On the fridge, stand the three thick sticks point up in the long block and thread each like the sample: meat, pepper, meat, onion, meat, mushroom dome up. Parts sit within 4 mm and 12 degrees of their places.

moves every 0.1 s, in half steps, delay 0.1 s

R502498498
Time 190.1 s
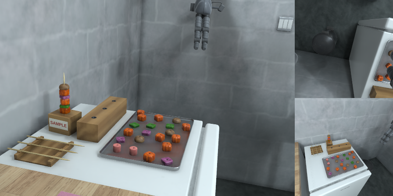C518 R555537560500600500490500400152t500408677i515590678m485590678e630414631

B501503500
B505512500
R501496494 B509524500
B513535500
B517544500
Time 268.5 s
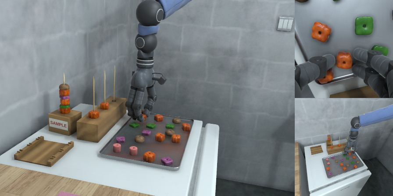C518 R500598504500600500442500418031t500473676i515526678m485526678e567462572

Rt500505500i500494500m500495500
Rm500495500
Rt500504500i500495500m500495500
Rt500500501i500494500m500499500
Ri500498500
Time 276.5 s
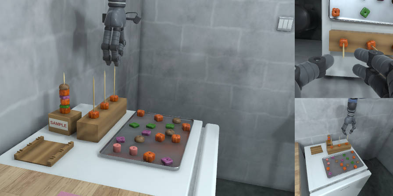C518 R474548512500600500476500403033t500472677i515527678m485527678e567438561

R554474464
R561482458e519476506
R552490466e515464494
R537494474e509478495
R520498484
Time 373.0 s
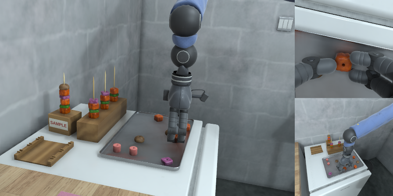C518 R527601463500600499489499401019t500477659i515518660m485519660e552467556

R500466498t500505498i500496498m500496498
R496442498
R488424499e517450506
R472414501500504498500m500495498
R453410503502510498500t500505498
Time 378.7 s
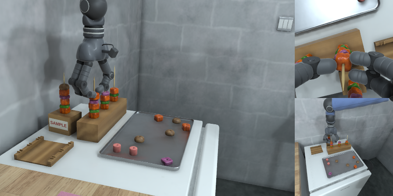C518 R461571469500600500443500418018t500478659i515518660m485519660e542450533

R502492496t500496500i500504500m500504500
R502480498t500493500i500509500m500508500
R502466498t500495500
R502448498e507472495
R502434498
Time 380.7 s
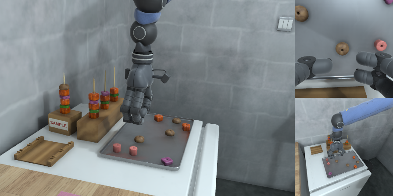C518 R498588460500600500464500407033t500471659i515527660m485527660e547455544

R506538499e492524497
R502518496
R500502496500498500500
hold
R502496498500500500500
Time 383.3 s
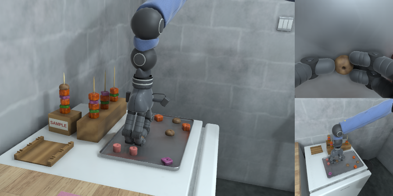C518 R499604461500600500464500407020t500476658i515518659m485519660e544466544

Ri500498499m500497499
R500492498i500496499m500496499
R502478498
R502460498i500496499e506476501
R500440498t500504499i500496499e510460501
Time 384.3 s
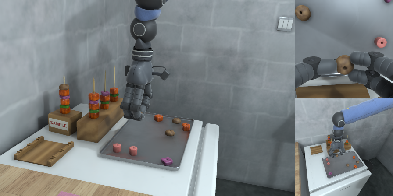C518 R496581462499600499461499408017t500479658i515518660m485518660e549453547

R457410509502512500500e509458489
R446416512500512500500e506464487
R436426515500514498500e498470480
R428440516502514498500
R417454519502512500500
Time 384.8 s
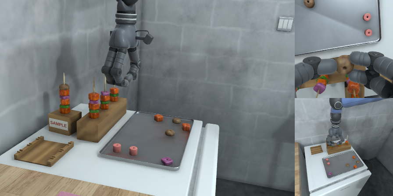C518 R483558466500600499451499413016t500479658i515518660m485518660e551440543

R415470519500510502500
R423490520502508502500e476508463
R438502515502506502500e476510463
R455506509e479514472
R473506503
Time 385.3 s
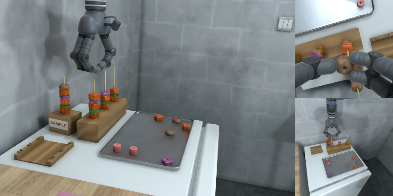C518 R461552471501600499443500418016t500479658i515518660m485518660e546440534

R492504501
hold
hold
hold
R502498496
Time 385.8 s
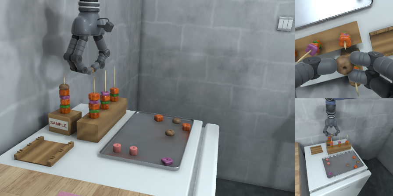C518 R457554472500600499443500418016t500479658i515518660m485518660e545441532

R507498493
R511498491
R511498491
R511498491
R511498491
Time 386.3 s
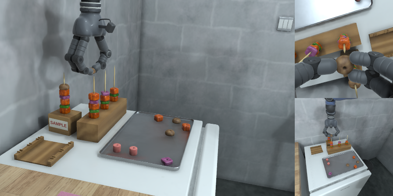C518 R459554471500600500443500418016t500479658i515518660m485518660e545441533

R511498493
R511498493
R509500493
R507502493
R505504494
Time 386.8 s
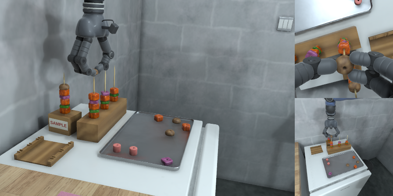C518 R461554470500600500443500418016t500479658i515518660m485518660e546441533

R504506496
R502508496
R502508498
R502504498
R502500498
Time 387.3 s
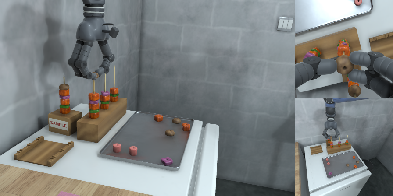C518 R461557469500600500443500418016t500479658i515518660m485518660e545442534

hold
hold
R502498496
R504510496
R507524495
R507534495
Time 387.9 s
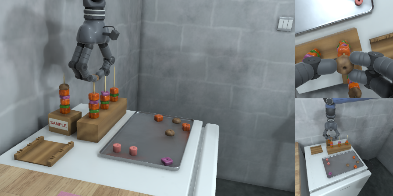C518 R462559469500600500443500418016t500479658i515518660m485518660e545443534

R507538495
R507534495
R505524494
R504512496
R504504496
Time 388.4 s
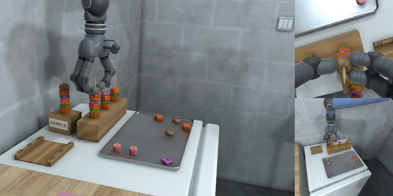C518 R463569469500600500443500418016t500479658i515517660m485517660e543449535

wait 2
R502496496t500504499i500497499m500497499
R502494496t500501499i500499499m500499499
Rt500499500i500501500m500501500
R503492494t500498500i500502500m500502500
R502478496t500497500i500503500m500503500
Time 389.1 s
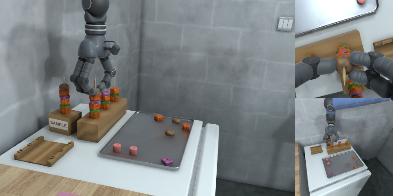C518 R463568469500600500443500418019t500477659i515518660m485519660e543450535

R502460496t500496500i500505500m500504500
R502444498t500493500i500508500m500509500e507472495
R504438500t500496500i500507500m500507500e509464493
R512448503e513460495
R523464513500504498500e518460502
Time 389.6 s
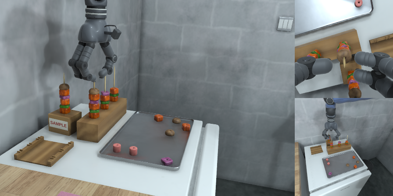C518 R463557469500600499443499418033t500471659i515526660m485527660e545443535

R541482527500506498500e527476527
R560496541500510500500e534496554
R575512551500514500500e540510571
R581522553500516500500e544518575
R583532553500516500500e544528575
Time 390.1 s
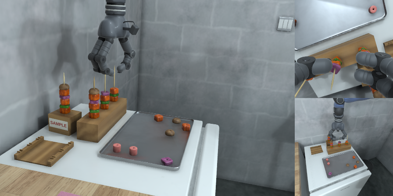C518 R478556479499600500435499424034t500471659i515527660m485528660e555437546

R581536551500518498500e544530571
R579542551500518498500e545532567
R577548551500518498500e545536565
R575552549500518498500e543538561
R572556544500516498500e542546559
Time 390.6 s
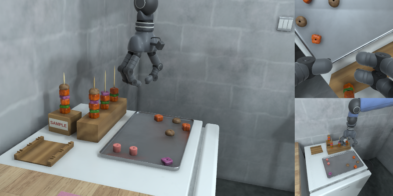C518 R500568494500600500423499436034t500471659i515527660m485528660e569444566

R566566542500512500500e538562557
R558574537500510500500e533564550
R543574527
R528570517
R515558506
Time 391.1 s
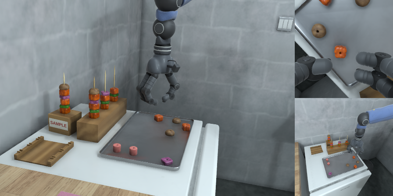C518 R515588504500600499418500443034t500471659i515527660m485528660e578458580

R506538499
R502518498
hold
hold
hold
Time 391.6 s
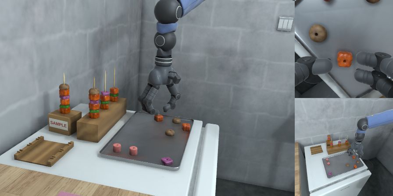C518 R516596505500600499418500443034t500471659i515527660m485528660e577464581

R498508498e494502495
R496520500
R498522500
R502518498
R502510498
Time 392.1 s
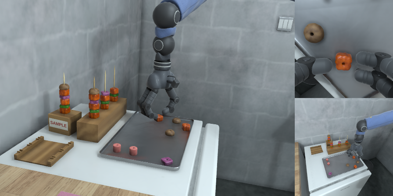C518 R515600505500600499418500443034t500471659i515527660m485528660e576465580

hold
hold
hold
Rt500507500i500495500m500495500
hold
Rt500506500i500495500m500495500
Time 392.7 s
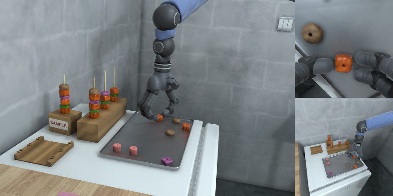C518 R515601505500600499418500443029t500474659i515525660m485526660e576466580

Ri500495500m500495500
Ri500495500m500495500
Rt500502500i500495500m500495500
Rt500499499i500499499m500499499
Rt500501498i500499498m500499498
Rt500503498i500497498m500497498
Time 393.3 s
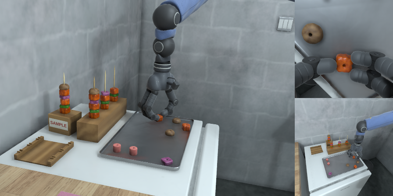C518 R515601505500600499418500443020t500477659i515520661m485520661e576466580

Rt500504498
R502490498t500504499i500496499m500496499
R502476498
R500456498t500505498
R498436498t500505498i500496498m500496498e512468501
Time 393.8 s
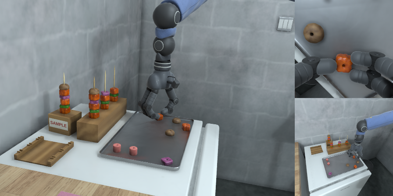C518 R515599505500600499418499443019t500478658i515519660m485519660e576465580

R489420495e509456495
R473410491
R461408490
R451412487
R441416485e479454468
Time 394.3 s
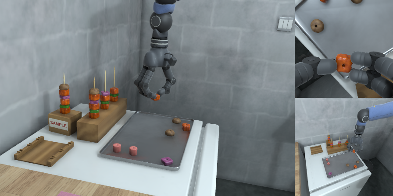C518 R510578504499600499418499443019t500478658i515519660m485519660e578454579

R437422485502498498500e470456458
R432426482e466468458
R426434482e463472454
R418440481e460468445
R414450478e457452431
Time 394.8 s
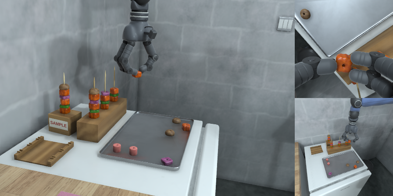C518 R488556500501600499418500442019t500478658i515519660m485519660e568441564

R416464479e456460429
R422478481e455486439
R437494485e461504453
R455502489
R475504493
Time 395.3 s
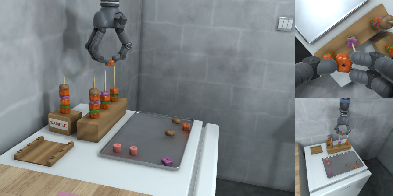C518 R467550496501600500418501442019t500478658i515519660m485519660e557436548

hold
hold
hold
hold
R503498494
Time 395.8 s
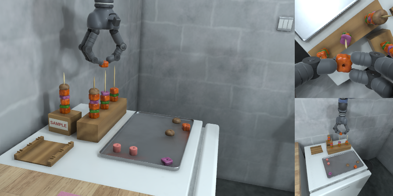C518 R465551495500600500418500442019t500478658i515519660m485519660e557436548

R503498490
R505498489
R507498489
R507498489
R507498489
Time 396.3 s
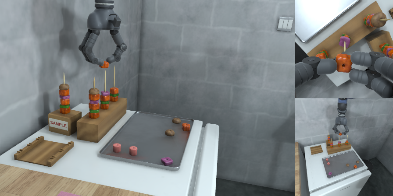C518 R466551494500600500418500442019t500478658i515519660m485519660e556436547

R505498489
R505498489
R505500491
R505502492
R505506494
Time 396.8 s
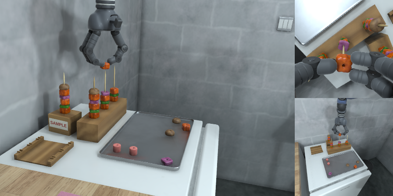C518 R467552491500600500418500442019t500478658i515519660m485519660e556436547

R502508496
R502508498
R502506498
R502504498
hold
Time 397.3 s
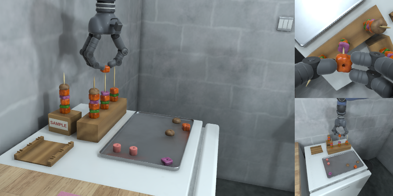C518 R467555491500600500418500442019t500478658i515519660m485519660e555438547

hold
hold
R502506496
R502524496
R504544496
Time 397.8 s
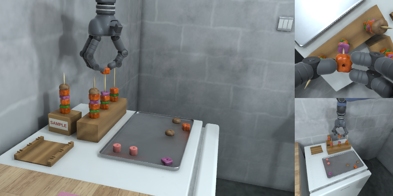C518 R467556491500600500418500442019t500478658i515519660m485519660e555439547

R504560496
R504558498
R502544498
R502526496
hold
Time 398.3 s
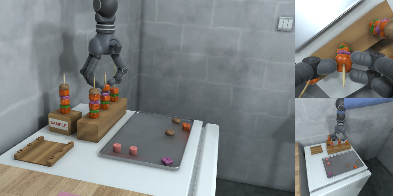C518 R467571491501600500418500442019t500478658i515519660m485519660e552447548

hold
hold
R502498498
Rt500502499i500498499m500498499
R502496498t500500501i500499500m500499500
Rt500498500i500502500m500502500
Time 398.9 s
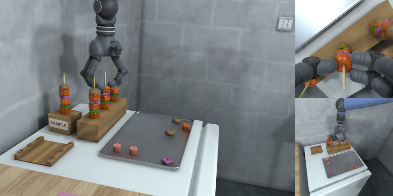C518 R467571491500600500418500442019t500478658i515519660m485519660e552448548

R502494498t500497500i500503500m500503500
R502486498t500495500i500505500m500505500
R502470498t500495500i500507500m500507500
R502452496e506476497
R502434496e509468495
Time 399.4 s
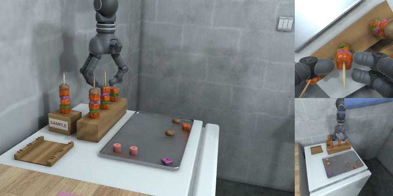C518 R467568491500600500418500442028t500473659i515524660m485524660e552447549

R502432496e511470495
R508446497500498500500e508478497
R523464492500496500500e511484505
R546480487500494500500
R568498481500490500500
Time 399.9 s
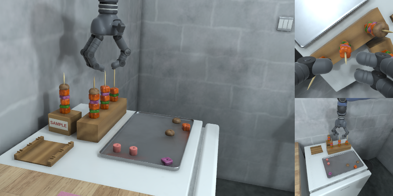C518 R470554490500600500419500441034t500471658i515527660m485527660e557438549

R585512475500484498500
R593526474500480498500e521508530
R596534472500478498500e519510528
R594542472500478498500e517516530
R589548474498478498500e511522525
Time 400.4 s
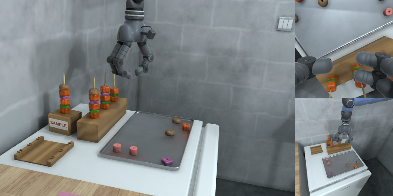C518 R492559484499600500429500429034t500471658i515527660m485528660e563438558

R587552476498478498500
R583558477500478498500
R579566479500482500500
R571572480498486500500e493540509
R558574484498490498500
